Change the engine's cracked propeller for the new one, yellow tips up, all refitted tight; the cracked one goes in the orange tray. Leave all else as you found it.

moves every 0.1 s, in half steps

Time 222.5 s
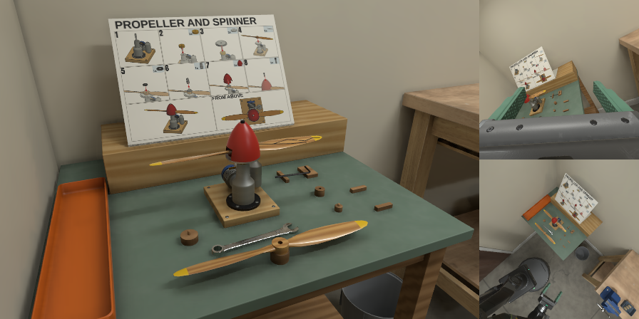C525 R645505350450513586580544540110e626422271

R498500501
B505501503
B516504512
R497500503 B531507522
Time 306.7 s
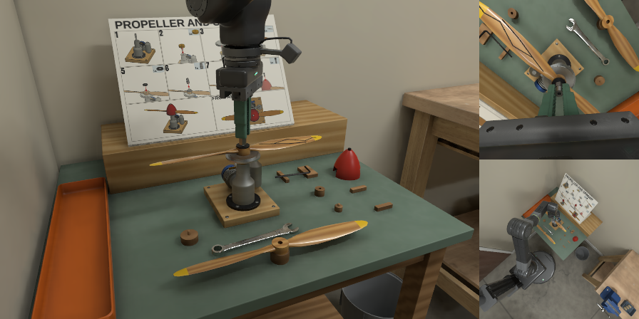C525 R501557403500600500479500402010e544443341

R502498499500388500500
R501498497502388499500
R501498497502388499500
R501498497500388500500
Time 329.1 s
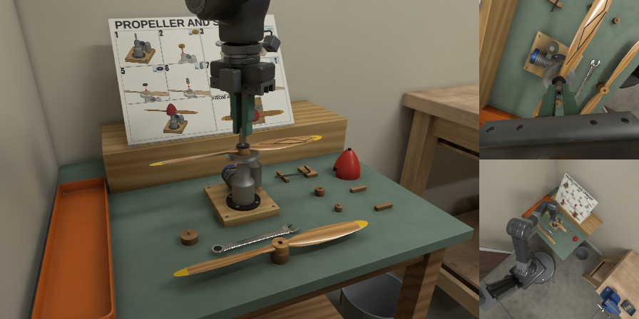C525 R501555403500600500586500449011e545443341

R503498501500388500500
R503498501501388502500
R502498499501388502500
R502498499500396500515
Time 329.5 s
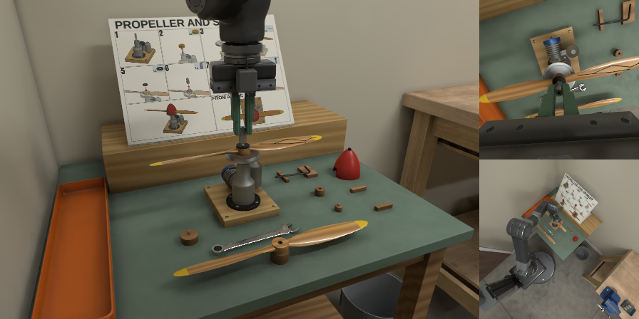C525 R501555403500600500595500530011e545443341

R502498499502434499510
hold
hold
hold
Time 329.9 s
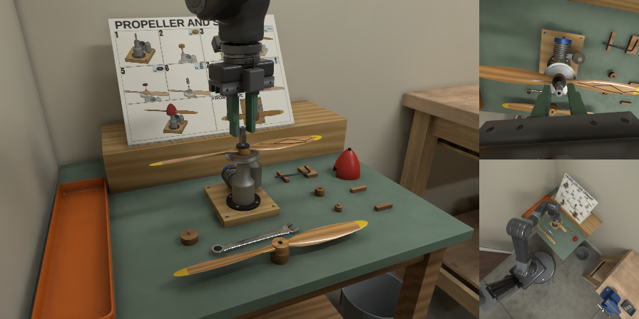C525 R501555403500600500583500556026e545443341

hold
hold
hold
R502498499498542501500
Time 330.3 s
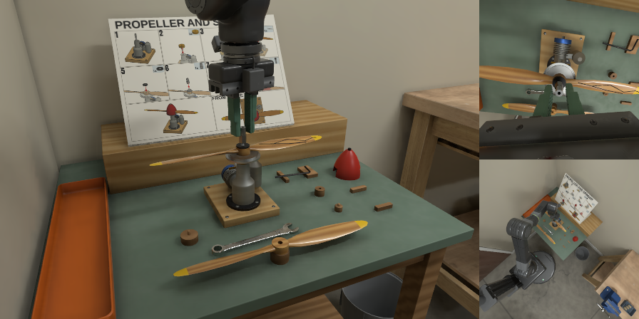C525 R501555403500600500583500556021e545443341

R502498499499586503500
R504500498501604502500
R504498498500604500500
R502498499500604500500
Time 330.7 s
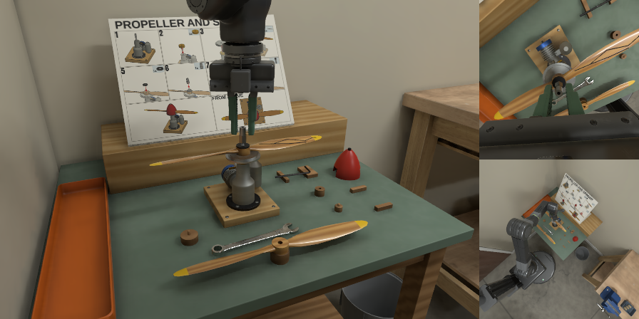C525 R501555403500600500599500490021e545443341

R502498499500604500500
R501498497500604500500
R502498499500604500500
R502498499500604500500
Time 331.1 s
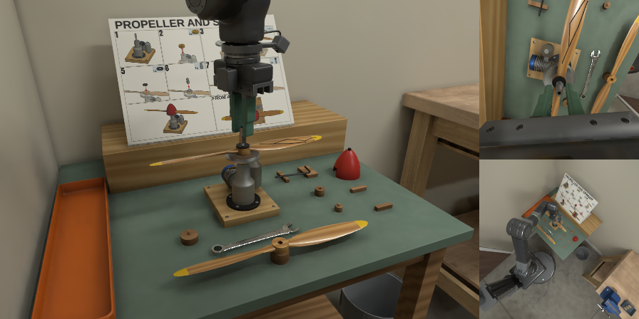C525 R501555403500600500564500423021e545443341

R504500498500604500500
R502498499500604500500
R502498499498604501500
R502498499499604503500
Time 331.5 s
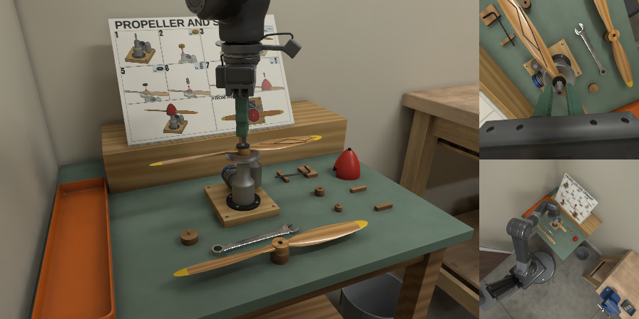C525 R501555403500600500492500400021e545443341

R504500498500604500500
R504498498500604500500
R501498497500604500500
R502498499500604500500
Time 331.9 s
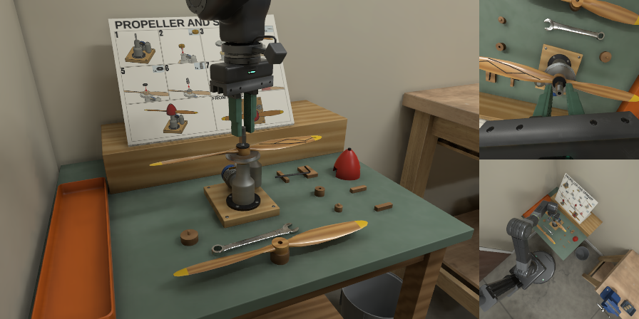C525 R501555403500600500418500442021e545443341

R502498499500596500500
R502498499500560500500
R502498499501522502500
hold
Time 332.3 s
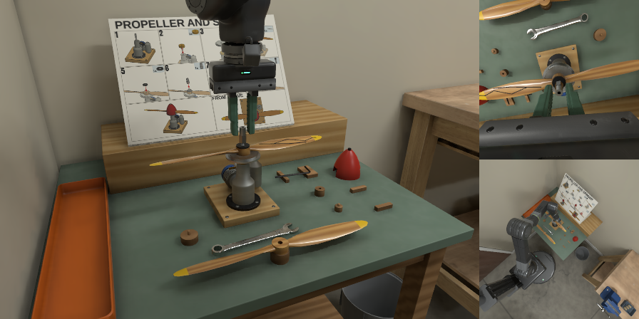C525 R501555403500600500403500476021e545443341

R504498498500500500479
hold
hold
hold
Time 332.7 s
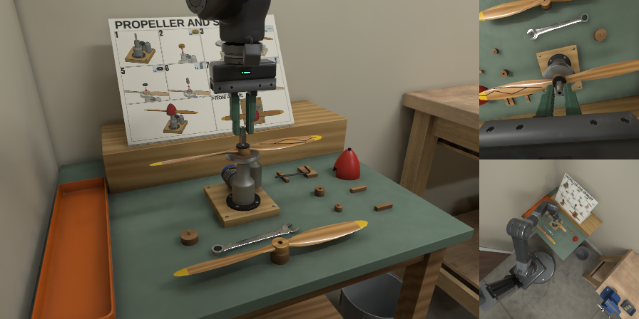C525 R501555403500600500403500476011e545443341

hold
hold
R504498498500492500500
R504498498500456500500
R504498498500418500500
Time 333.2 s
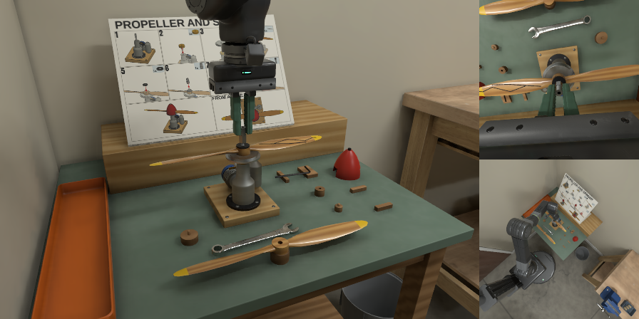C525 R501555403500600500407500463011e545443341

R504498498500400500500
R504498498500396500500
R504498498500396500500
R504498498500396500500
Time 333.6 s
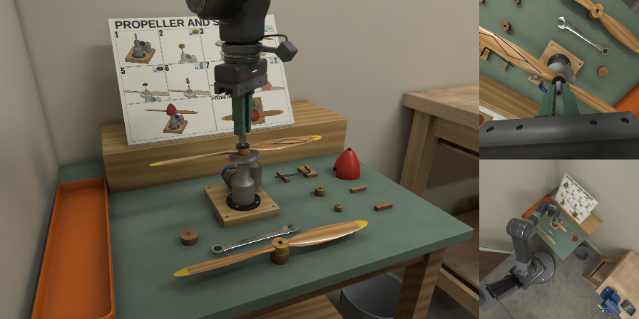C525 R501555403500600500449500414011e545443341

R504498498500396500500
R504498498500396500500
R504498498500396500500
R504498498502396499500
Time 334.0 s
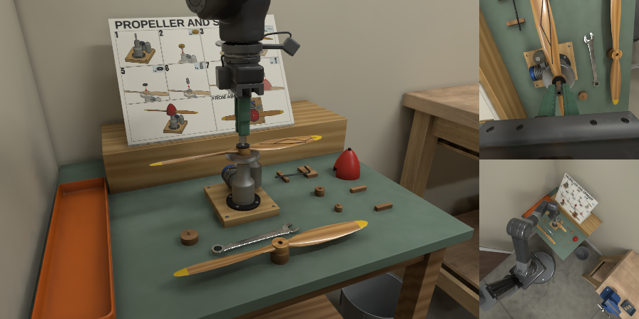C525 R501555403500600500533500406011e545443341

R503498501502394499500
R502498499500396500500
R502498499500396500500
R502498499500396500500
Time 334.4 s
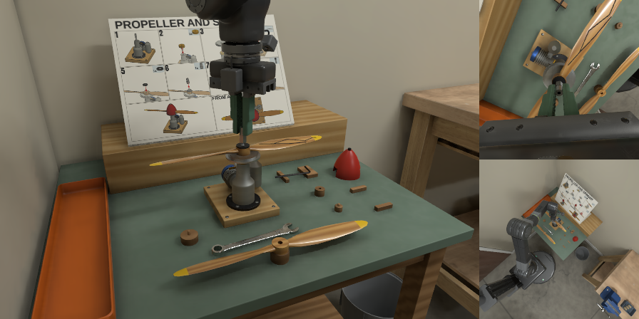C525 R501555403500600500590500456011e545443341

R502498499500396500500
R502498499501396502500
R504498498501396502500
R502498499500402500500
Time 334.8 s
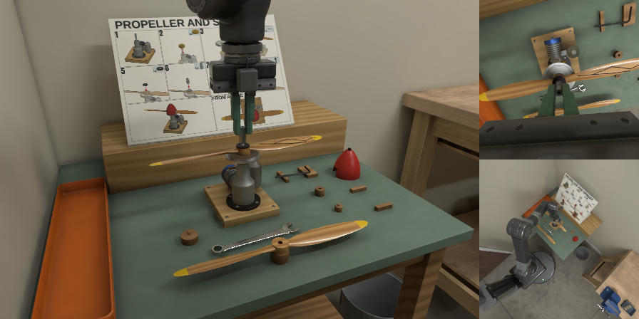C525 R501555403500600500597500522011e545443341

R502498499500438500500
R502496499
hold
R502494499
